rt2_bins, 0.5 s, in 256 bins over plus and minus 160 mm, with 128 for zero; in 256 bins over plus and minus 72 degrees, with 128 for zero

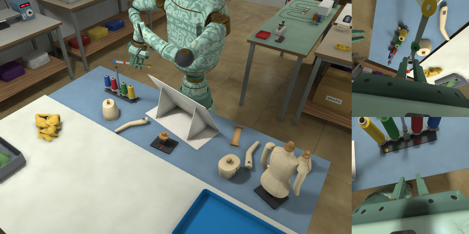R 303 -259 133, 41 11 -91, 27 -96 0, 28. L 468 -33 333, 20 -27 -94, 81 59 0, 17. Base. Camera 1154 1203 1135, -47 -58 -66, -77 63 0

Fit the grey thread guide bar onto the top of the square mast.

0 128 128 128 128 128 128 189 138 35 127 128 128 112 254 128 128 128
